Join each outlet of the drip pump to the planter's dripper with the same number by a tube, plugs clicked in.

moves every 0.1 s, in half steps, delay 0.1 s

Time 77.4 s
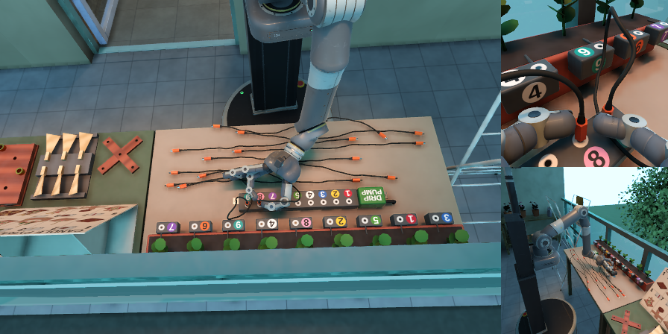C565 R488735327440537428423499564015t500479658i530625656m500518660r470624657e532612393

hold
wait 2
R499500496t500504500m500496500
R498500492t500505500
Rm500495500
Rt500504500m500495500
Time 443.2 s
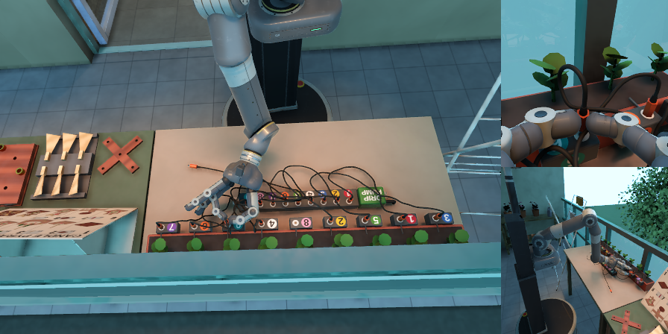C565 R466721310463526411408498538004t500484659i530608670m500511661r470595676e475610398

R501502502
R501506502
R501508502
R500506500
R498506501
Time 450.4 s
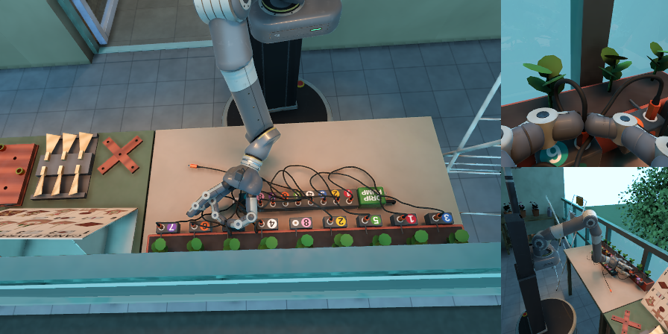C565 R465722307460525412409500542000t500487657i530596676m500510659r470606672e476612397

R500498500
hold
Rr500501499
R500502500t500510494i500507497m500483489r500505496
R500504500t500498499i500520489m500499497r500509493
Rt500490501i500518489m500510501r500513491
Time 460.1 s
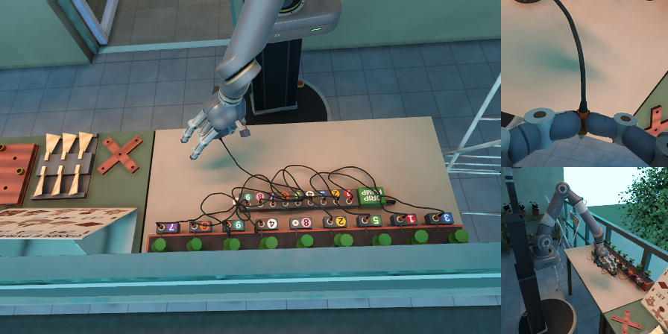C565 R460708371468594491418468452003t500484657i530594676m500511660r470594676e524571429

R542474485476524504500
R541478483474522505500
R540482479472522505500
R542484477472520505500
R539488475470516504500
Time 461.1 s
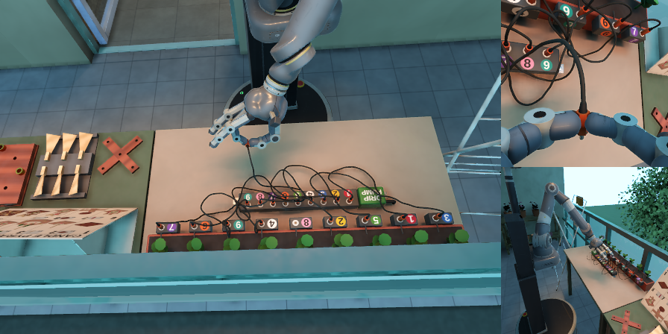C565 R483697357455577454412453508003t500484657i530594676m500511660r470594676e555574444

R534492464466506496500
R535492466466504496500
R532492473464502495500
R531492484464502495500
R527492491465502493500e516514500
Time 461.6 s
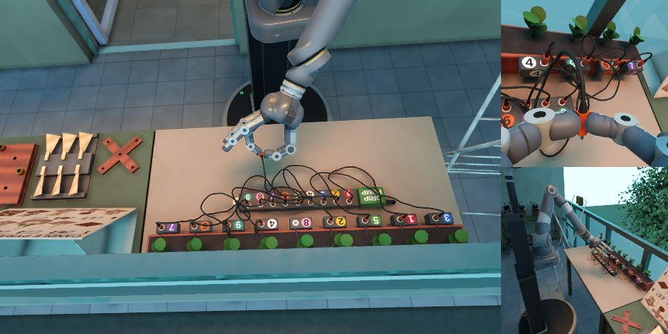C565 R492694347455560434411463527003t500484657i530594676m500511660r470594676e563579445

R528492495465500491500
R525492500466500490500
R523492500466500488500
R524492498466498488500
R522494496468498488500
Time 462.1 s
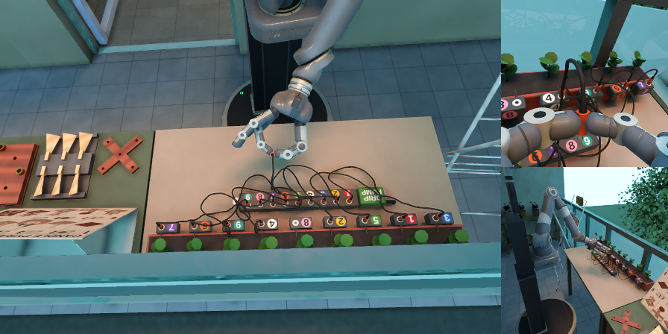C565 R499692346459539418409483537003t500484657i530594676m500511660r470594676e567583444

R523494494470500487500
R523494492474500488500
R513496495484498494500
hold
hold
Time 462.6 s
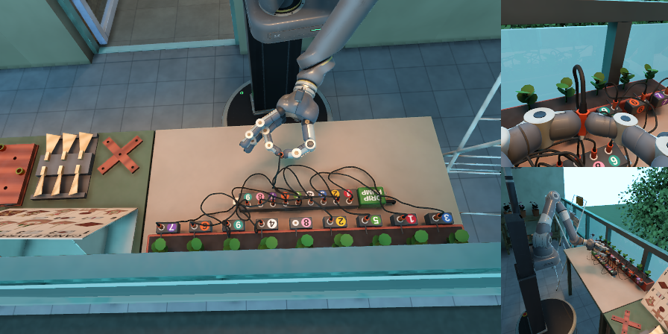C565 R504690344463524410408500539003t500484657i530594676m500511660r470594676e573590440

R500500500500500500500
hold
hold
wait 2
R503502489
R507504478498500501500
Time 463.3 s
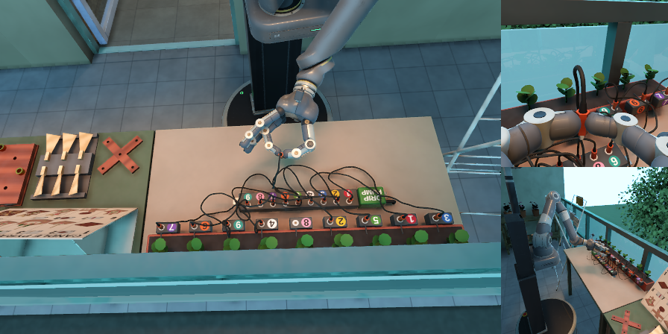C565 R504690344463524410408500539003t500484657i530594676m500511660r470594676e573591439

R508506469
R511508462498498501500e512524484
R516510448497498503500
R522518432497498503500
R525528421497496503500
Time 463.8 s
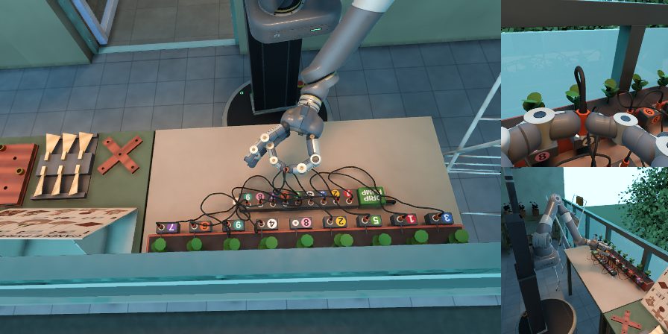C565 R508692332463521409407499538003t500484657i530594676m500511660r470594676e576597435

R525536415495496503500
R521552422495496503500
R519566437495496503500
R512568458495496503500
R507564478497496503500e513576472
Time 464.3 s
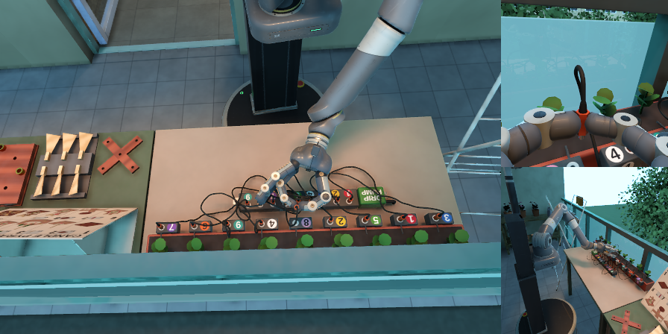C565 R514706312465515407406498535003t500484657i530594676m500511660r470594676e581617422

R501550489t500517490m500473481e510560483
R501538496500498500500e503540487
R501528498
R499520498
R500510500
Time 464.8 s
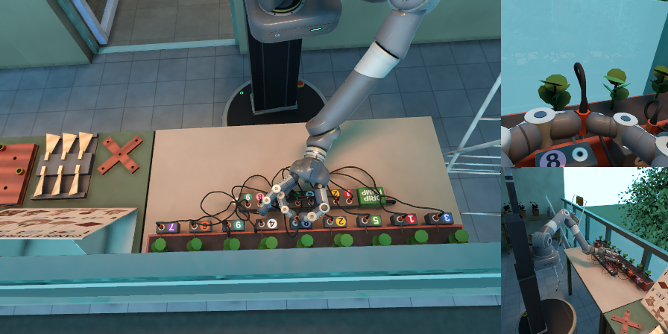C565 R514717309467514407406497533003t500485658i530594676m500511660r470594676e582631417

R501504502
hold
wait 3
R500506500
R500512500
R500516500498502499500
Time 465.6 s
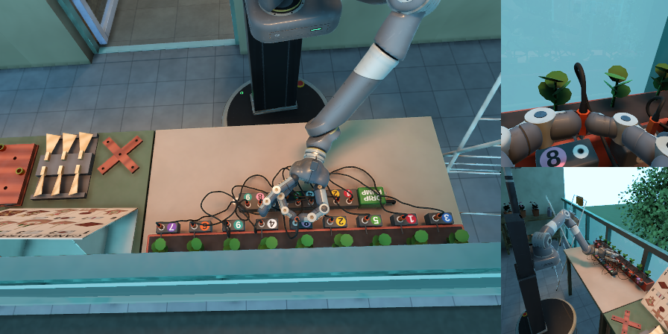C565 R514718309467514407405497533003t500485658i530594676m500511661r470594676e582632416

R500518500
R502518499
R502516499
R502516499
R502514499
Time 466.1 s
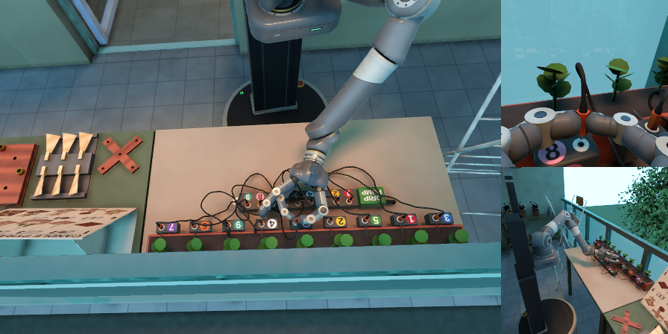C565 R514721309467515407406497533003t500485658i530594676m500511661r470594676e582634416

R502514499
R502514499
R502514499
R502516499
R500514500
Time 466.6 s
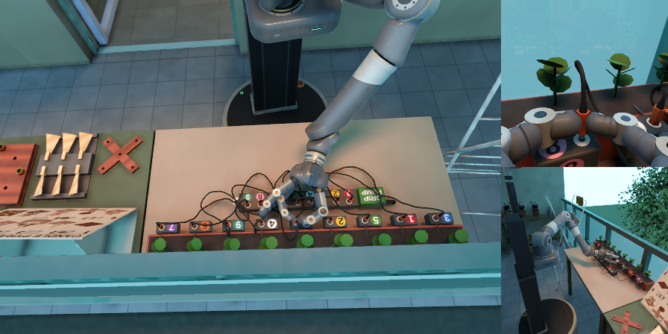C565 R514723309467515407406496533003t500485658i530594676m500511660r470595675e582636415

R500514500
hold
hold
hold
R503508503
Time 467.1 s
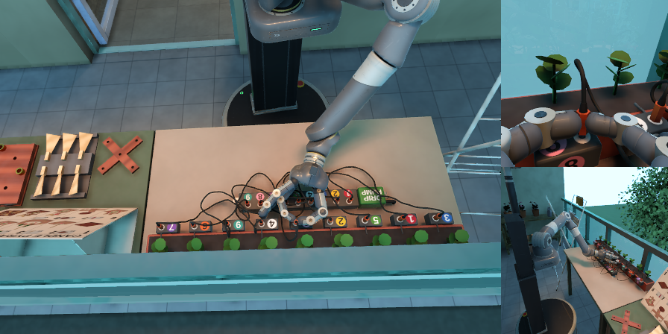C565 R514724309466515407406497534003t500485658i530594676m500511661r470595676e582637415

R503508505
R503508505t500518489m500472480
R506510507
R504512507
R500514506t500518488m500471479
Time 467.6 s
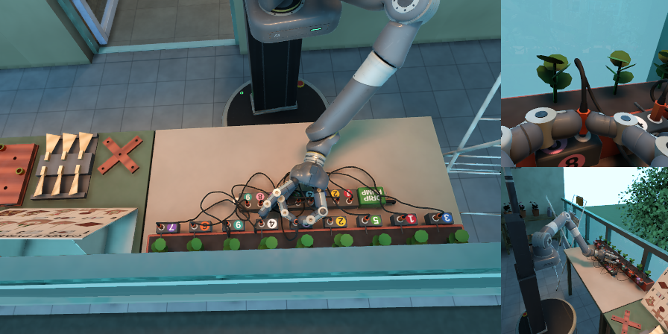C565 R514724309466515407406497533002t500485658i530594676m500511661r470594676e583637415

R500516506
R502516506
R503516505
hold
hold
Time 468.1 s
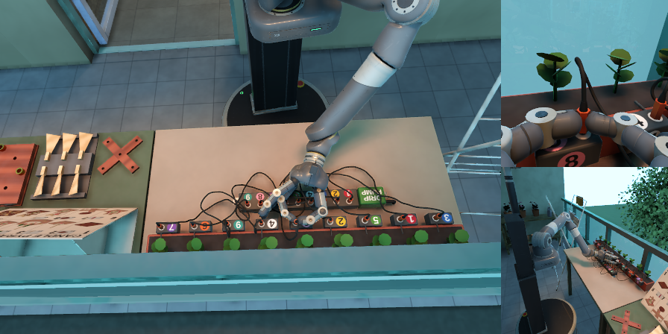C565 R514725309467514407406497533002t500485659i530594676m500511662r470594676e583638415

hold
R501506502m500470478
R500502500t500515490i500505498m500475482r500505498
Rt500506495i500517491m500489491r500514493
R501502502t500497499i500520488m500503497r500522487
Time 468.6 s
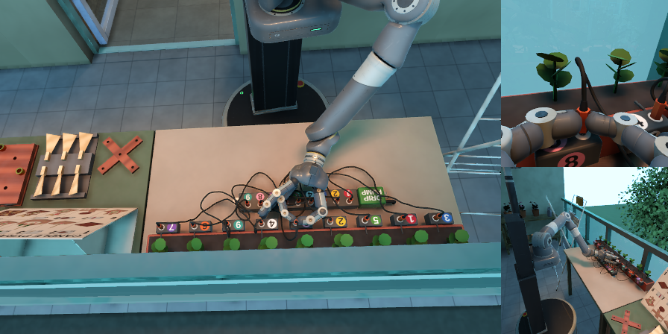C565 R514725309467515407406497533002t500485659i530597675m500511662r470596675e582637415

R500498500499500496500t500495500i500516490m500507499r500521487
R498492499501500496500t500494500i500515489m500507499r500520486
R494488500501500498500t500495500i500511492m500506500r500518485
R494488500503502497500t500496500i500509493m500502500r500516485
R494486500503502497500r500512488
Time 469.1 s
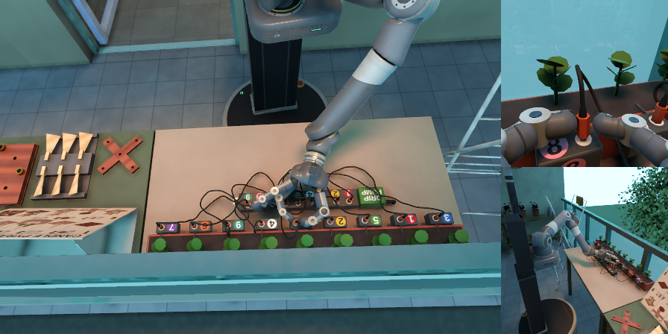C565 R514723308467517407406499533015t500480658i530623659m500518660r470623659e581634415

R494486500503500497500t500498500i500501499r500511489
R498490499503500497500m500499500r500509490
Rr500504495
Rr500502498
Rt500501500r500500499
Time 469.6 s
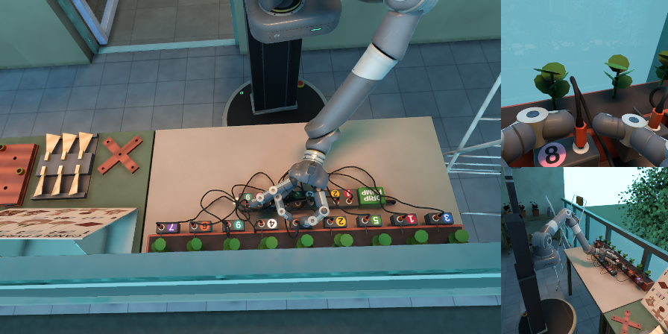C565 R514721308467521408406500533016t500478658i530624657m500518660r470630651e579629414

hold
Rt500504500m500496500r500497502
R501500498t500505500m500495500r500497502
Rr500499501
R501500498t500504500m500495500
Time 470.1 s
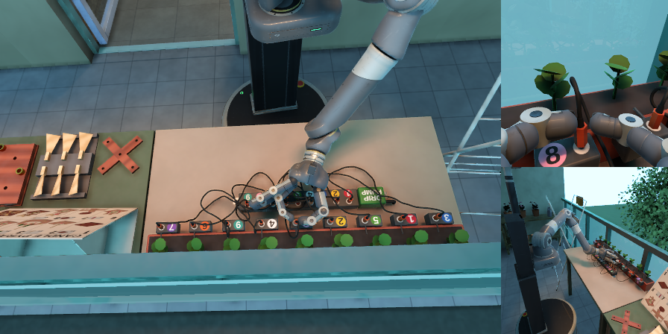C565 R514721308467521408406500533009t500482658i530625657m500514660r470622659e579629414

Rt500504500m500495500r500503497
Rt500504500m500495500
Rt500501499m500496498r500502498
Rt500503498i500497503m500495497r500501499
Rt500503498i500495504m500494497r500499500
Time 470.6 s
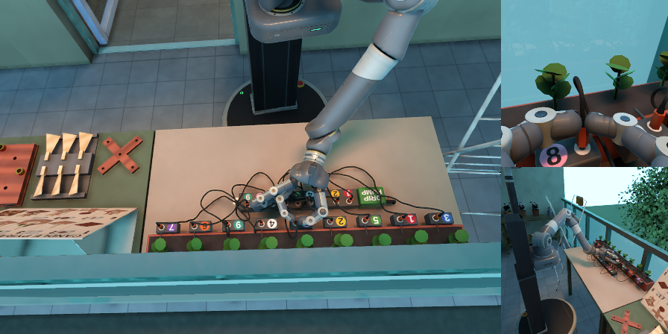C565 R514721308467521408406500534002t500485658i530625657m500510660r470621660e579629414

R501502502t500504498i500494505m500493496r500498502
R499502502i500494505r500498502
R499504502t500505498i500492506m500492496r500499501
R497508503t500505497m500491495r500499501
Rt500506497m500490495
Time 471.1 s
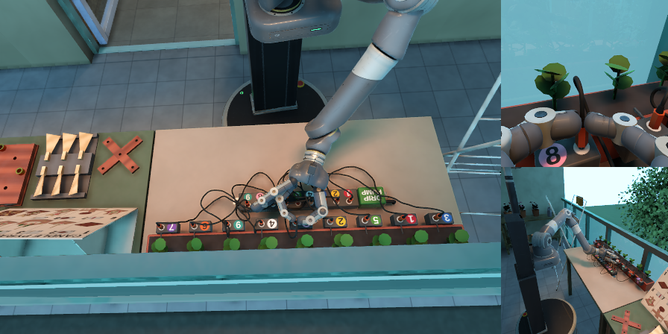C565 R514721308467520408406500533001t500485658i530615665m500510660r470617664e579629414

R499512502t500507496i500496502m500489494
R499516502i500497502
R501520502t500508496m500488493
R501524504m500487493
R501528504t500509495i500499501m500486492
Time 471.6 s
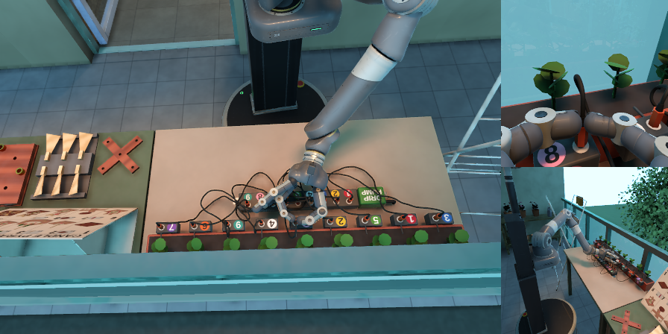C565 R514722308467520408406501534001t500485658i530610668m500510660r470616665e579630414

R499528502
R499532502i500498501m500485491
hold
R498532501t500510494m500484490r500499501
Rt500511494i500498501m500483490
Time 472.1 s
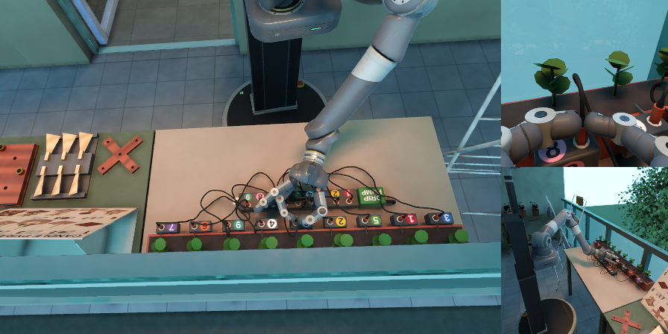C565 R514723308467519408406500533001t500485658i530608670m500510660r470616665e580631414

hold
Rt500512494i500498501m500482489r500499501
R498526501t500512493i500498501m500481488r500499501
R498518501e507514502
R500508500t500513493i500497502m500480487r500498501
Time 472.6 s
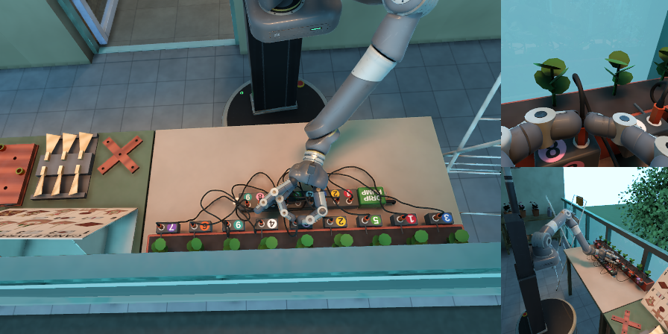C565 R514723308467520408406501533001t500485658i530605671m500510660r470614666e579631414

R500500500
R500498500t500514492i500497502m500478486
Rt500514491i500497501m500477485r500502499
Rt500513492i500495502m500480487r500502499
Rt500510495i500494503m500485491r500500499
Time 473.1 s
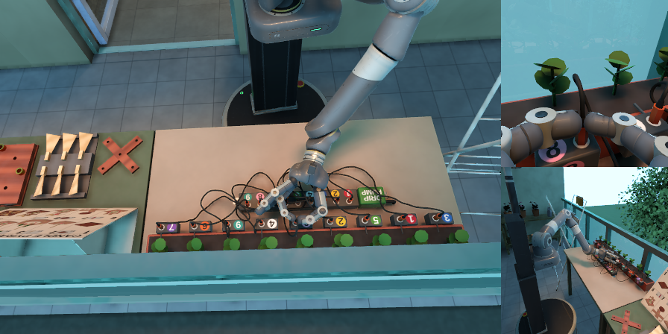C565 R514722309467521408406500534001t500485658i530601673m500510661r470608670e580630415

Rt500509495i500494503m500486492
Rt500506496i500501500m500490493r500503498
R500504500t500499499i500515492m500500497r500510493
Rt500492501i500517490m500510499r500519486
Rt500490501i500519488m500512500r500513490
